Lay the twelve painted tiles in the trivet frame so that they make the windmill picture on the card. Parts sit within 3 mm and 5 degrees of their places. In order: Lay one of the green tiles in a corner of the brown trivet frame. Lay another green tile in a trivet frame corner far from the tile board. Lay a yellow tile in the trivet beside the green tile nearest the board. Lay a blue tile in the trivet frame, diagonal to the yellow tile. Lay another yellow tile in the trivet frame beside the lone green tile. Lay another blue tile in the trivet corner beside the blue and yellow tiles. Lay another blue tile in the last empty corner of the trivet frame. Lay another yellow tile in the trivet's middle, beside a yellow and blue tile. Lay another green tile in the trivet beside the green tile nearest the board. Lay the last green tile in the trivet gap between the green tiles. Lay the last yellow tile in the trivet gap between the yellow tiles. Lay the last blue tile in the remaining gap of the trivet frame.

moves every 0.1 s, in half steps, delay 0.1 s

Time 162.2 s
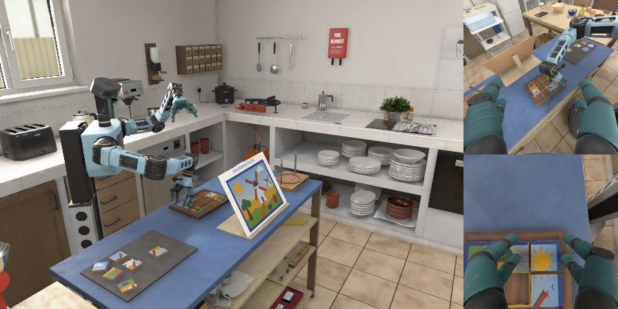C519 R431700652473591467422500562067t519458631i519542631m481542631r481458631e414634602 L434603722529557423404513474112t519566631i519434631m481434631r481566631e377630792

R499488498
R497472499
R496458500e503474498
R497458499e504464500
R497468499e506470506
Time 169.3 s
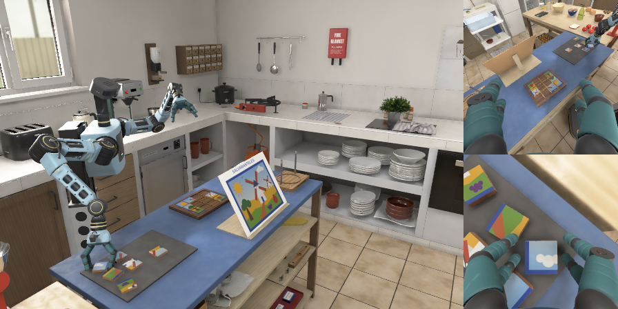C519 R369704530504591460401500489067t519458631i519542631m481542631r481458631e316600571 L434603722529557423404513474112t519566631i519434631m481434631r481566631e378630792

R497502499t500512500i500488500m500488500r500512500
Rt500512500i500488500
Rt500512500i500488500m500488500r500512500
R499502498t500511500i500488500m500488500r500512500
R499500498t500501500i500498500m500496500r500504500
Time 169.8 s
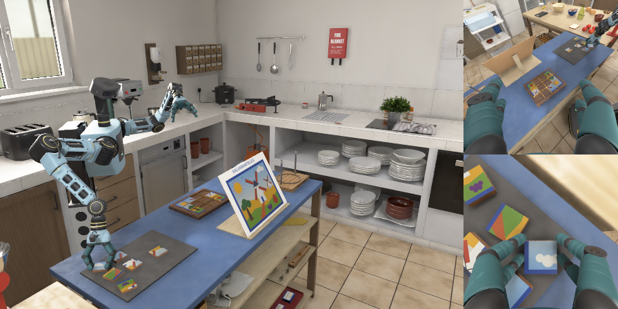C519 R369704530504591460401500489036t519474631i519527631m481534631r481466631e317599571 L434603722529557423404513474112t519566631i519434631m481434631r481566631e378630792

R499498498t500500499i500496498m500491498r500509498
R499492498t500502498i500493497m500486497r500514497
R497484499i500492497e503484505
R498476501e507474508
R497474502e512468509
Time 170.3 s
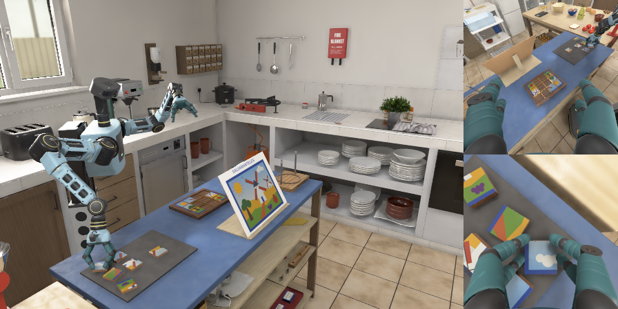C519 R369702529504591460401500489025t519478629i519519628m481533631r481467631e317597572 L434603722529558423404513474112t519566631i519434631m481434631r481566631e378630792

R498476501i500499500e514470508
R498484501e510478506
hold
hold
hold
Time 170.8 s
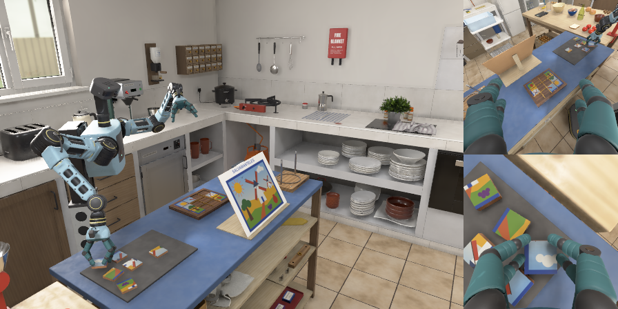C519 R369700529504591460401500489023t519478629i519518628m481533631r481467631e319594573 L434603722529557423404513474112t519566631i519434631m481434631r481566631e378630792

hold
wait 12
R509488511500498500500
R523478524500496500500
R548472549503492501500
R569472569503488501500
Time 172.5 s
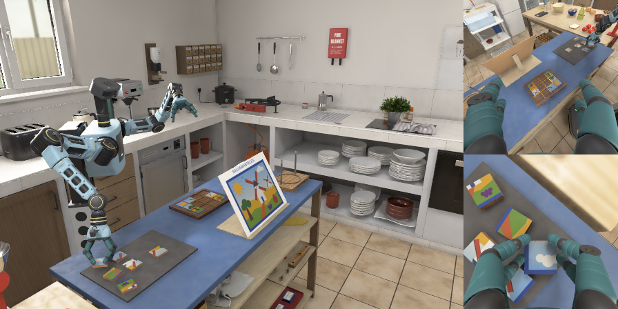C519 R371698531504591460401500488023t519478629i519518628m481533631r481467631e319593573 L434603722529558423404513474112t519566631i519434631m481434631r481566631e378630792

R589474588504486502500
R597478599504484502500
R599482605505482502500
R599486609505482502500e553534460
R597488610505482502500e563544457
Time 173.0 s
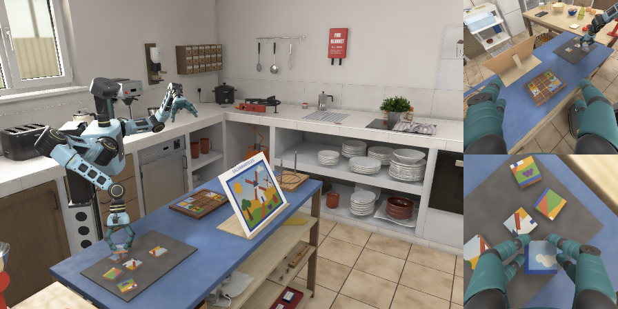C519 R389693549507593463402498478023t519478629i519518628m481533631r481467631e327595568 L434603722529558424404513474112t519566631i519434631m481434631r481566631e378630792

R596490613505482502500e576554455
R593492615505482502500
R590492619505480502500
R589492620505480502500
R587494621505482502500
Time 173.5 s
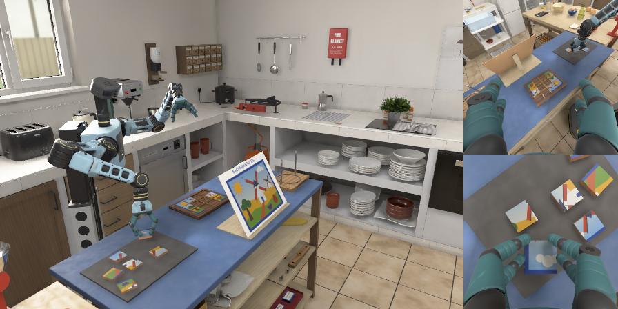C519 R409692571509594467406497466023t519478629i519518628m481533631r481467631e344606560 L434603722529558424404514474112t519566631i519434631m481434631r481566631e378630792

R584496623505482504500
R580496625505482504500
R578496628505482504500
R576496629505480502500
R572498631505480502500
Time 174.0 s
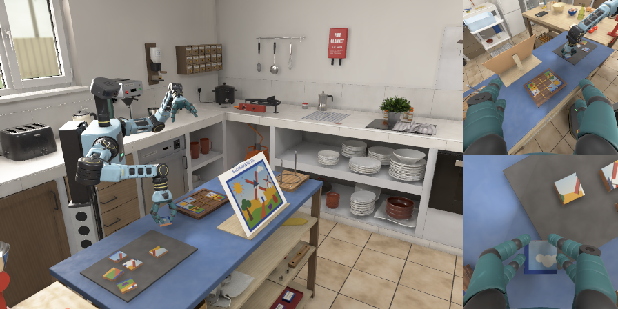C519 R424691593510595470410496456023t519478629i519518628m481533631r481467631e364620559 L434603722529558424404514474112t519566631i519434631m481434631r481566631e378630792

R571498632504482502500
R567498634504482502500e620578574
R565498635504482502500e616564586
R562500637504480502500
R559500637504480502500
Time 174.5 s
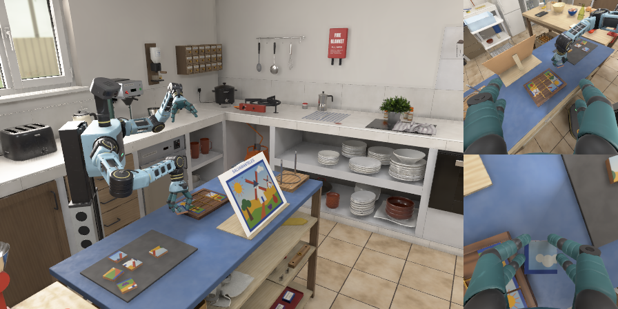C519 R440691622511596475417495444023t519478629i519518628m481533631r481467631e392640575 L434603722529558424404513474112t519566631i519434631m481434631r481566631e378630792

R556502639504480502500
R552502641504482502500
R549504640504482502500
R546506642504482502500
R543508641504482502500
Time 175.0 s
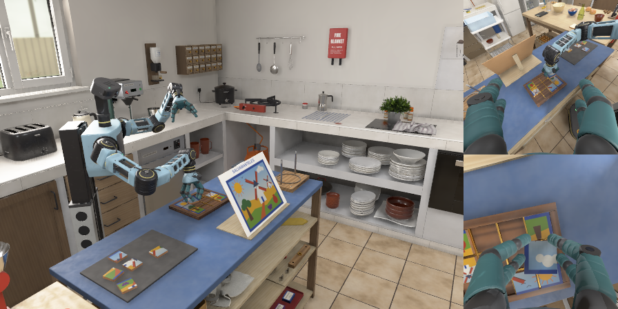C519 R450692647511597478425493435023t519478629i519518628m481533631r481467631e406645593 L434603722529558424404513474112t519566631i519434631m481434631r481566631e378630792

R542508642504482502500
R539510641504482502500
R536514636504482502500
R529514617504484500500
R522516591504488500500
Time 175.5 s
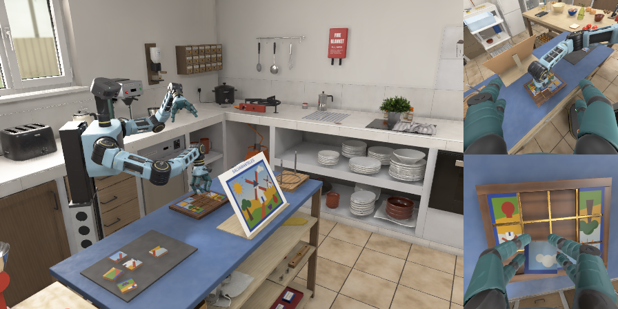C519 R460694678509598481434491425023t519478629i519518628m481533631r481467631e416645625 L434603723529557423404513474112t519566631i519434631m481434631r481566631e378630792

R514512561503492498500
R507512537503494498500
R504510519
R502508508502498499500
R501506502
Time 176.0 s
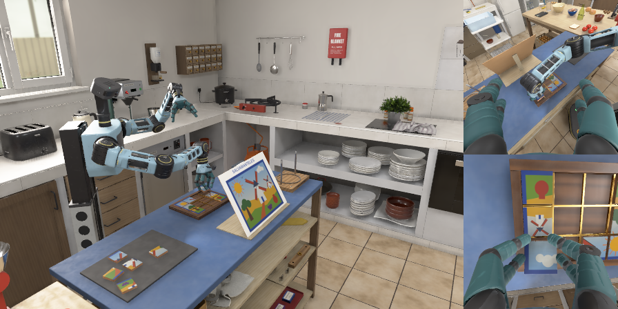C519 R462697689510598482438492422023t519478629i519518628m481533631r481467631e416644633 L434603723529557423404513474112t519566631i519434631m481434631r481566631e378630792

hold
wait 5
R498498497
hold
hold
hold
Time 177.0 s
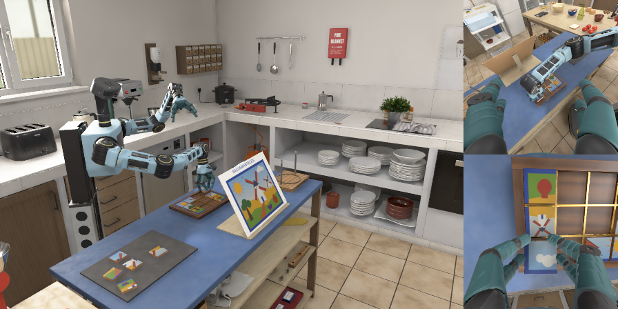C519 R462698689510598483438493422023t519478629i519518628m481533631r481467631e416644634 L434603723529557423404513474112t519566631i519434631m481434631r481566631e378630792

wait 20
R497508495
R497516495503500501500
R497520495
R498516497
R501508497
R503502498
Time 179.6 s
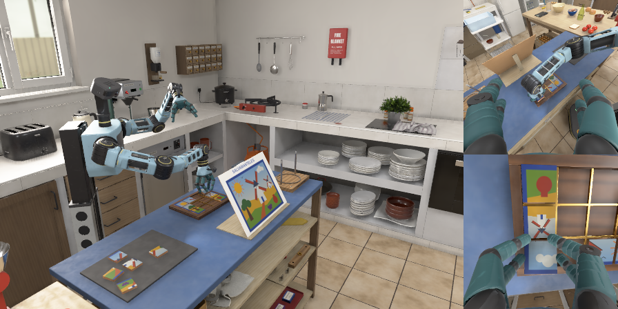C519 R462701689510598484438493422023t519478629i519518628m481533631r481467631e415645633 L434603723529557423404513474112t519566631i519434631m481434631r481566631e378630792

R504500500
hold
R502502496502500496500
R500502496506500494500
hold
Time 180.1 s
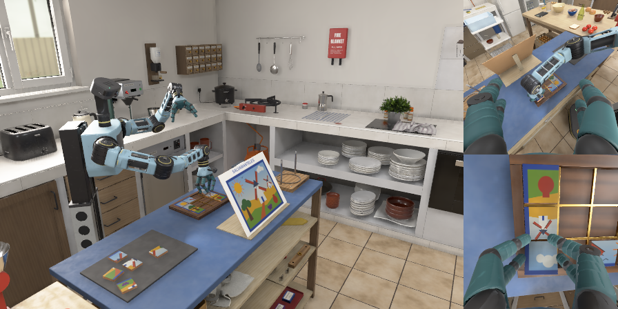C519 R463701689510598484438493422023t519478629i519518628m481533631r481467631e415645634 L434603723529557423404514474112t519566631i519434631m481434631r481566631e378630792

hold
hold
hold
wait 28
R501502497
Rt500495501i500506501m500491498r500507499
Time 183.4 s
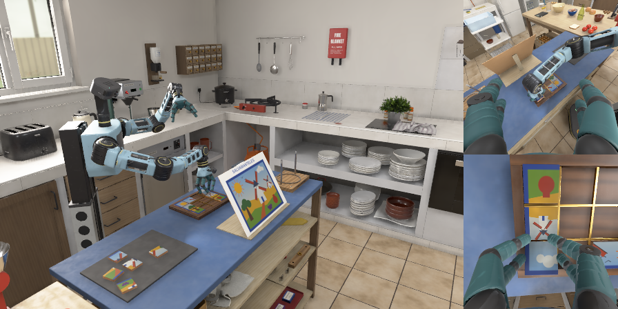C519 R463701689512598486438497421023t519478629i519518628m481534631r481467631e415646631 L434603723529557423404514474112t519566631i519434631m481434631r481566631e378630792

Rt500487502i500516503m500501500r500498500
R501500497t500482502i500522503m500507500r500492501
R501496497t500485501i500519502m500507500r500491500
R498490497m500507500r500492500
R495482496m500503500r500496500
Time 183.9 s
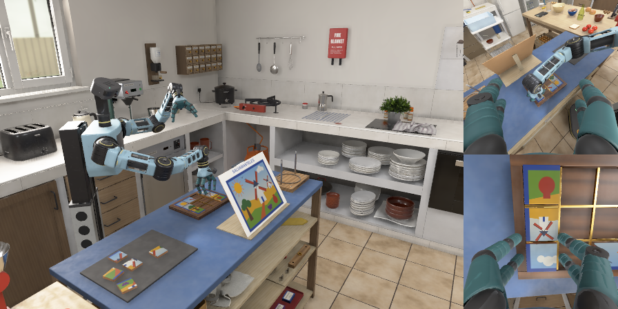C519 R464701689512598486438496422061t519460631i519538631m481540631r481461631e415646631 L434603723529557423404513474112t519566631i519434631m481434631r481566631e378630792

R494474490
R491466475
R486460455500502500500
R477456423500504500500
R468456394500506500500
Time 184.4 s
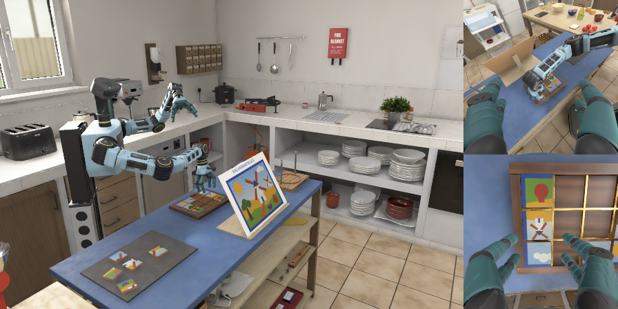C519 R462696686512598486438497422067t519458631i519541631m481542631r481458631e416645627 L434603723529557423404513474112t519566631i519434631m481434631r481566631e378630792

R461462370500508500500
R455470360498512501500
R455478355497516499500
R453482356496520500500e451498381
R455486355496524500500
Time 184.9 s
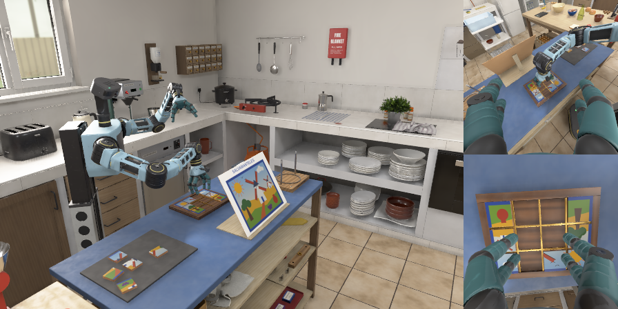C519 R455689660513598486432498426067t519458631i519541631m481542631r481458631e410644598 L434603722529557423404513474112t519566631i519434631m481434631r481566631e378630792

R453490356496528500500
R452492355495532498500
R452494355495536498500
R450496356495540498500
R451498357495542498500
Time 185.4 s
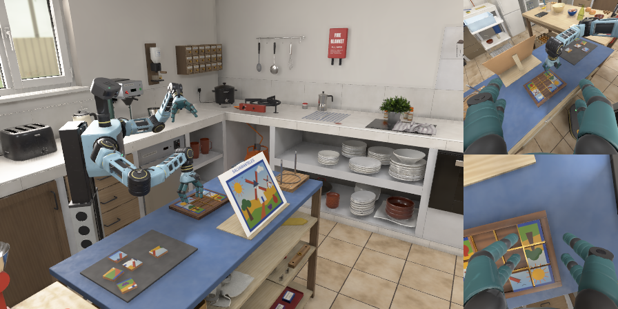C519 R446687631511598481419498441067t519458631i519541631m481542631r481458631e395640577 L434603722529557423404513474112t519566631i519434631m481434631r481566631e378630792

R451500357494546497500
R451500360492548498500
R452502366492552498500
R453502373492552498500
R457504380492552498500
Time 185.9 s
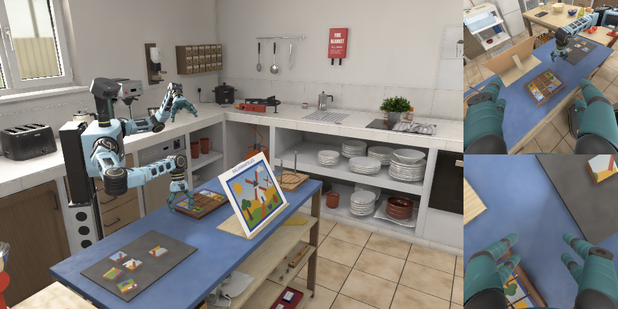C519 R437687606507597475406498467067t519458631i519541631m481542631r481458631e380632565 L434603722529557423404513474112t519566631i519434631m481434631r481566631e378630792

R458504386490552499500
R460504394490552499500
R461506398491552500500
R462506404491550500500
R463508406491550500500
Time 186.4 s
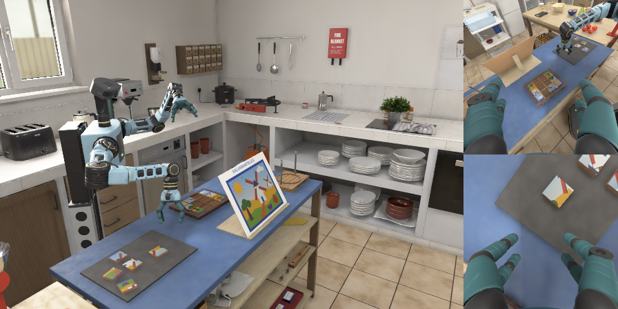C519 R429689581497595469400499505067t519458631i519541631m481542631r481458631e365621559 L434603722529557423404513474112t519566631i519434631m481434631r481566631e378630792

R465510410491550500500
R465510414491552500500
R467512418491552500500
R469514421492550502500
R470516427492548502500
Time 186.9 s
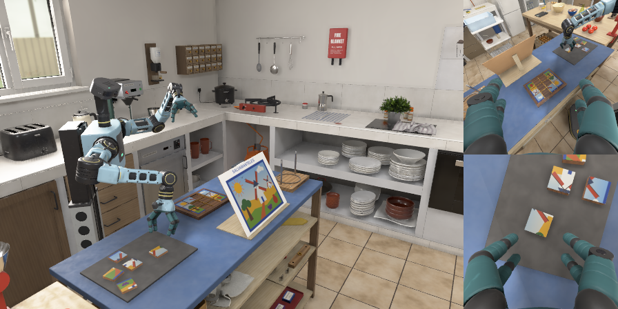C519 R423691565486593467407499537067t519458631i519541631m481542631r481458631e361618559 L434603722529557423404513474112t519566631i519434631m481434631r481566631e378630792

R475518436492542502500
R480518452495534503500
R485516469497522502500
R490512483497514502500
R493508492
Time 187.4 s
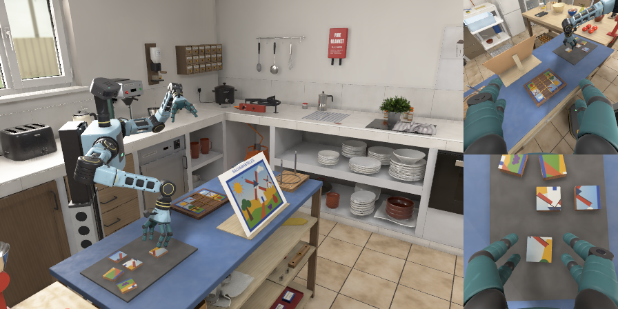C519 R418695553475592469421499561067t519458631i519541631m481542631r481458631e360618559 L434603722529557423404513474112t519566631i519434631m481434631r481566631e378630792

R496504498
hold
hold
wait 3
R498498505
hold
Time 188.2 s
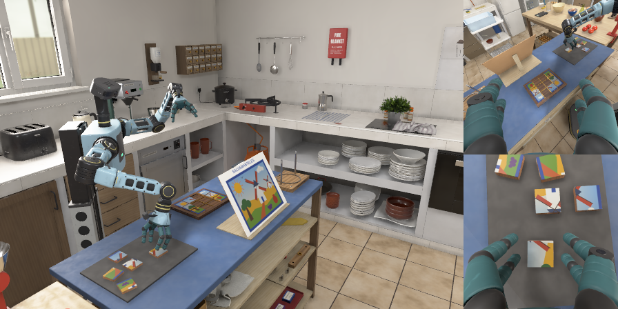C519 R417696552474591468422500563067t519458631i519541631m481542631r481458631e361618559 L434603722529557423404513474112t519566631i519434631m481434631r481566631e378630792

hold
hold
hold
R498510501
R500522500
R500528500
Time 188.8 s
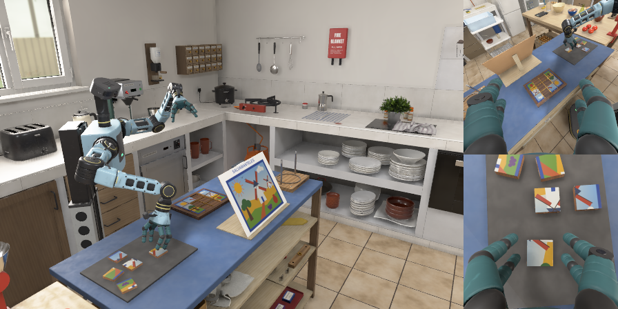C519 R418697552474591468422500563067t519458631i519541631m481542631r481458631e361618559 L434603722529557423404513474112t519566631i519434631m481434631r481566631e378630792

R498526501
R498522501
R498522501
R498522501
R497520502
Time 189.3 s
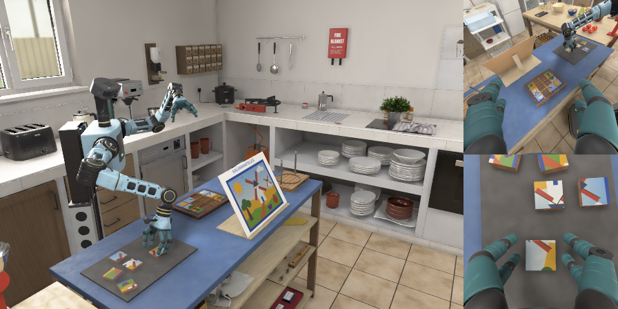C519 R418701552474591468422500563067t519458631i519541631m481542631r481458631e363620559 L434603722529557423404513474112t519566631i519434631m481434631r481566631e378630792

R498514501
R498508501
hold
hold
hold
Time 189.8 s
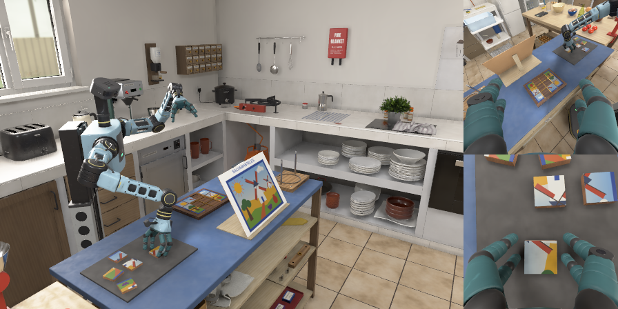C519 R418704552474591468422500563067t519458631i519541631m481541631r481458631e364621559 L434603722529557423404514474112t519566631i519434631m481434631r481566631e378630792

hold
Rt500512500i500489500m500488500r500512500
R497500499
Rt500512500i500489500m500488500
Rt500512500i500488500m500488500r500512500
Rt500501500i500498500m500498500r500502500
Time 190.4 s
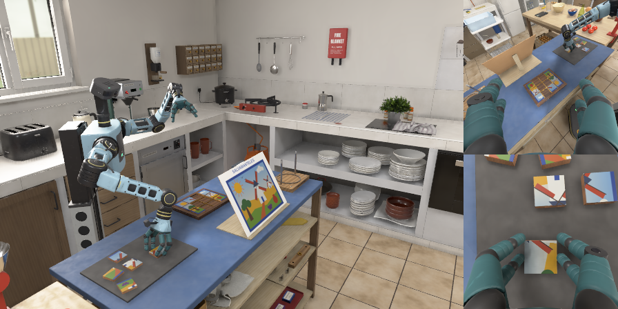C519 R418704552474591468422500563041t519473631i519529632m481534631r481465631e364621559 L434603722529557423404513474112t519566631i519434631m481434631r481566631e378630792

Rt500501499i500495498m500493499r500507499
R496498500t500502498i500493497m500488497r500513497
R496492500t500506498i500490497m500486497r500515497
R496482500
R497474499i500496499
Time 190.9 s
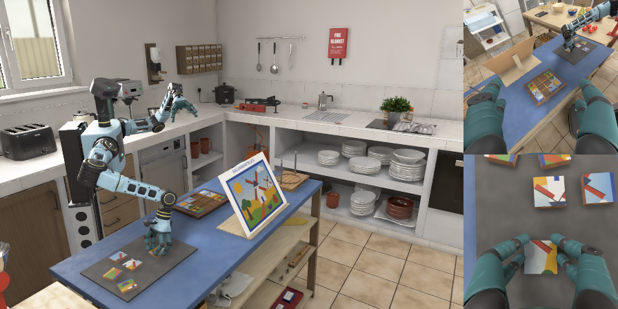C519 R418703552474591468422500563025t519478629i519519629m481533631r481467631e363620559 L434603722529558423404513474112t519566631i519434631m481434631r481566631e378630792

R498472501
R498476501
hold
Rt500499500
hold
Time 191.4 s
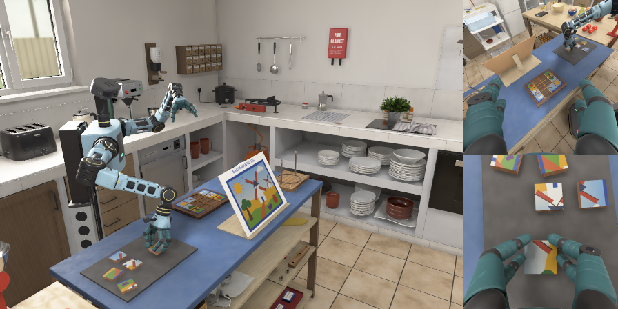C519 R418700552474591468422500563023t519478629i519518628m481533631r481467631e362619559 L434603722529558423404513474112t519566631i519434631m481434631r481566631e378630792

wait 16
R502484515
R507472533497498499500
R519464565496492500500
R527464595494486501500
R535468618494476501500
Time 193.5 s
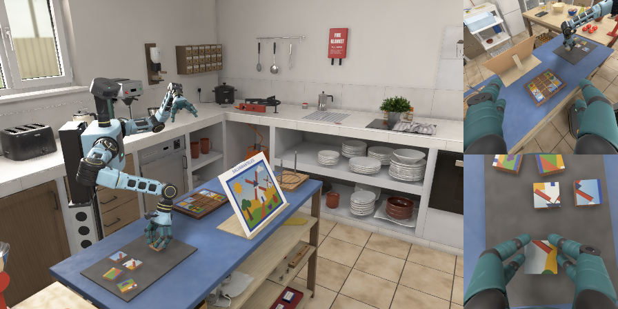C519 R419696558475591466421501561024t519478629i519518628m481533631r481467631e364620559 L434603722529558424404514474112t519566631i519434631m481434631r481566631e378630792

R539474630492466502500
R540480627492458502500
R538484619494452501500e568552526
R534488605494450501500e561542527
R530492593496448500500e555536528
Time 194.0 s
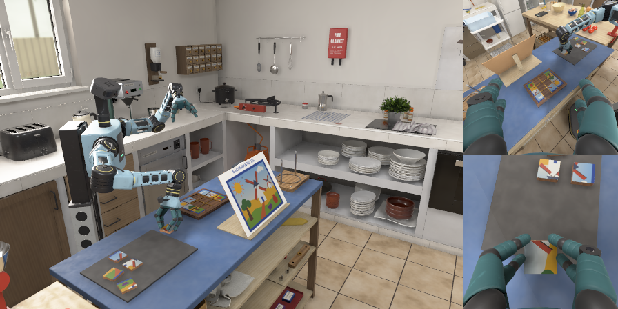C519 R428692581483589457408502539024t519478629i519518628m481533631r481467631e376630563 L434603722529558424404513474112t519566631i519434631m481434631r481566631e378630792

R527494584495448498500
R524496578495448498500
R523496572496448498500
R522496568497448499500
R520496564497448499500
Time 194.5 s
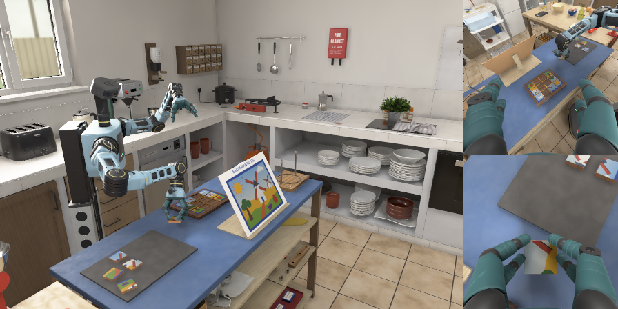C519 R434691597501587450400503505024t519478629i519518628m481533631r481467631e384636568 L434603722529558423404513474112t519566631i519434631m481434631r481566631e378630792

R519498563497448499500
R518498561496448498500
R518498556498448497500
R517498555498448497500
R516498553498448497500
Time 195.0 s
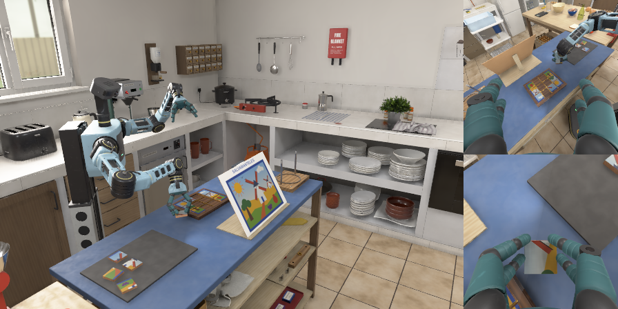C519 R438690609519586452405504469024t519478629i519518628m481533631r481467631e388639571 L434603722529557423404513474112t519566631i519434631m481434631r481566631e378630792

R516498553498448497500
R515500551498448497500
R514500549499448498500
R513500548499448498500
R512500546499448498500
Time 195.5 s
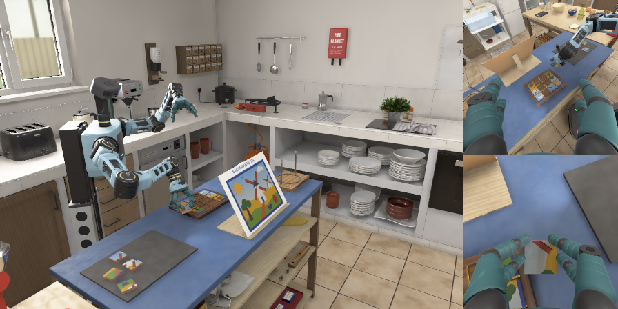C519 R442690619535585459420505441024t519478629i519518628m481533631r481467631e389640572 L434603722529557423404513474112t519566631i519434631m481434631r481566631e378630792

R512500546500448496500
R511500544500448496500
R513500543501448497500
R512500541501448497500
R512500541501448497500
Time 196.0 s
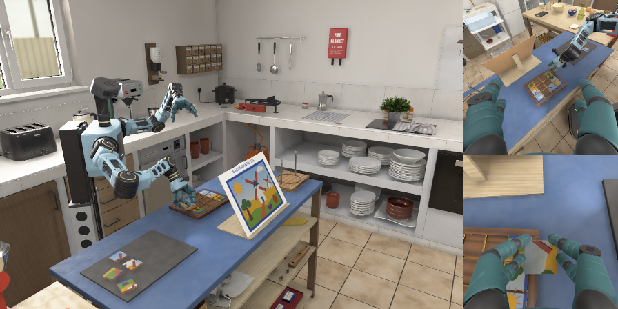C519 R446691629549584475449505414024t519478629i519518628m481533631r481467631e389640572 L434603722529557423404513474112t519566631i519434631m481434631r481566631e378630792

R510500542501448497500
R510502542501448497500
R509502541501448497500
R508502539501448497500
R510502538502448496500
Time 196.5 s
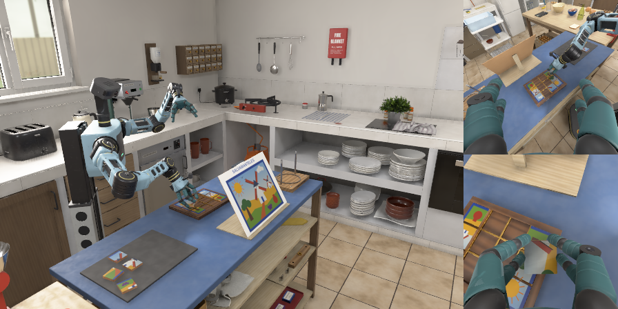C519 R449691638556583494482505402024t519478629i519518628m481533631r481467631e388639571 L434603722529557423404513474112t519566631i519434631m481434631r481566631e378630792

R510502538502448496500
R509502536502448496500
R507502537502448499500
R506502535502446499500
R506504535502448499500
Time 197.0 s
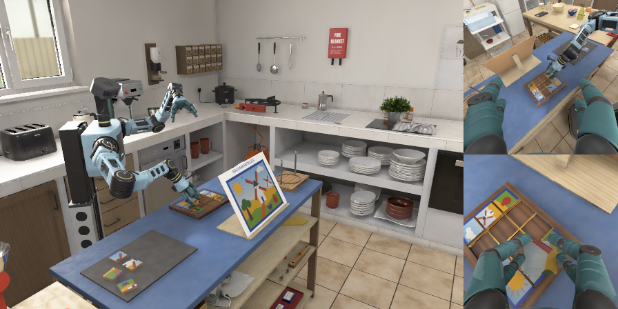C519 R451692646555582515518506402024t519478629i519518628m481533631r481467631e386638570 L434603722529557423404513474112t519566631i519434631m481434631r481566631e378630792

R506504535503448498500e501490497
R508504535503448498500
R508504535503448498500
R507506533503448498500
R507506533503448498500
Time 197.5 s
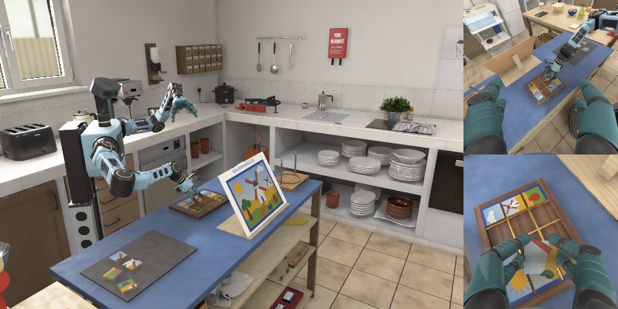C519 R452693653548581533548507413024t519478629i519518628m481533631r481467631e387637570 L434603722529557423404514474112t519566631i519434631m481434631r481566631e377630792

R504508532503448498500
R505508529502454499500
R504510523502462499500
R503510517502474499500
R499508510502484499500
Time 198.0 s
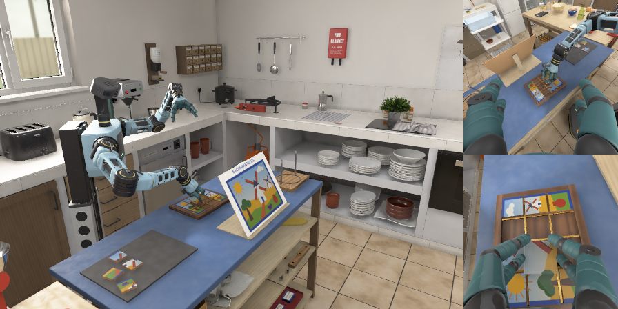C519 R453695660534580549576507435024t519478629i519518628m481533631r481467631e390638572 L434603722529557423404513474112t519566631i519434631m481434631r481566631e377630792

hold
hold
hold
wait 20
R498508501
R498516501
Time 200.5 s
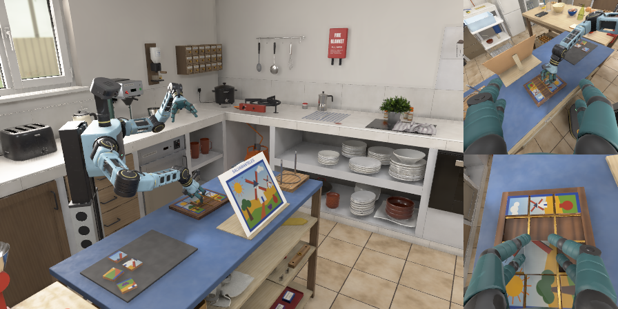C519 R453697660532580551579508439024t519478629i519518628m481533631r481467631e390638572 L434603722529557423404513474112t519566631i519434631m481434631r481566631e377630792

R498520501
R498516501
R499508498498500501500
R497504495
hold
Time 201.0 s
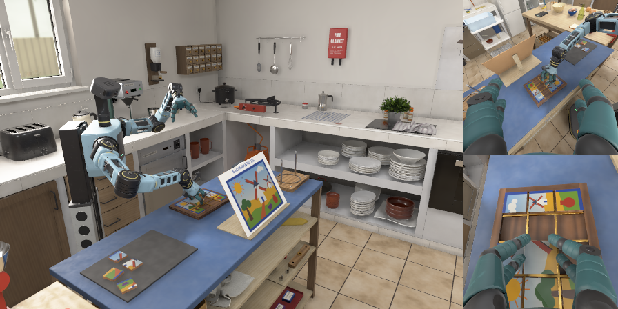C519 R454700660532580551579508439024t519478629i519518628m481533631r481467631e391639573 L434603722529557423404513474112t519566631i519434631m481434631r481566631e377630792

R498500492
hold
R498500497
hold
hold
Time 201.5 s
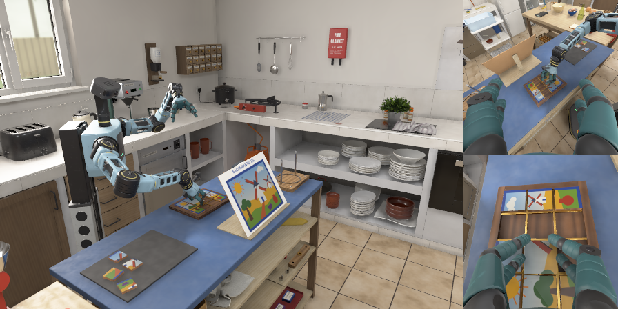C519 R454700659531580550579508439024t519478629i519518628m481533631r481466631e390639573 L434603722529557423404513474112t519566631i519434631m481434631r481566631e377630792

hold
hold
R499500498
R498500497
hold
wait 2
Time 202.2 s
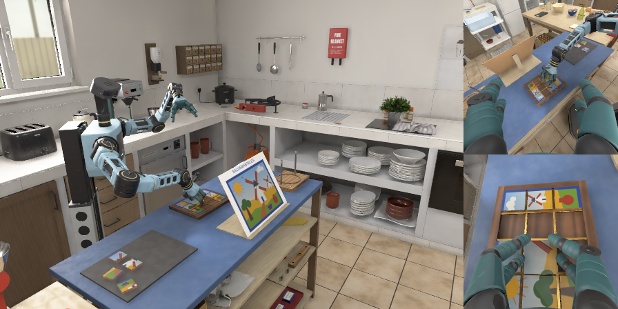C519 R454700659531580550579508439024t519478629i519518628m481532631r481466631e390639573 L434603723529557423404513474112t519566631i519434631m481434631r481566631e377630792

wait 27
R499500498t500499500i500502500m500489498r500512498
R499502498t500492501i500510502m500496499r500505499
Rt500485502i500518503m500504500r500497500
R499498498t500485502i500519502m500507500r500495500
R497494499t500490501m500508500r500495500
R497488499
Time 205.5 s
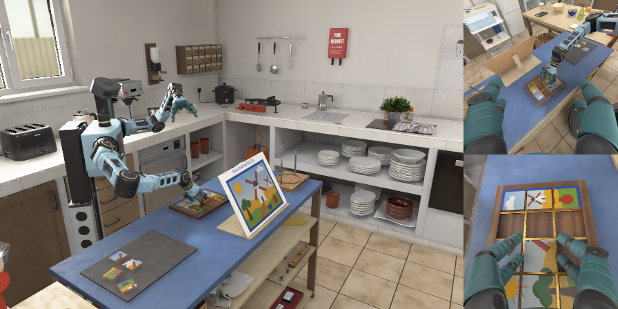C519 R454700659531581550579508439055t519463631i519535631m481536631r481463631e390639573 L434603722529557423404513474112t519566631i519434631m481434631r481566631e377630792

R496482498m500502500r500498500
R493474492500502500500
R489466476500506500500
R482460455498512501500
R471460425496520500500
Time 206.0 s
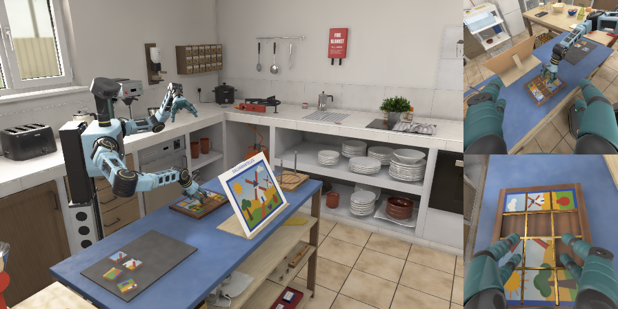C519 R453695656533581549577508437062t519461631i519539631m481540631r481460631e387636570 L434603722529557423404513474112t519566631i519434631m481434631r481566631e377630792

R460462396496528500500
R451468378495532503500
R446474368495536503500
R444482364494536506500
R443488362494538506500
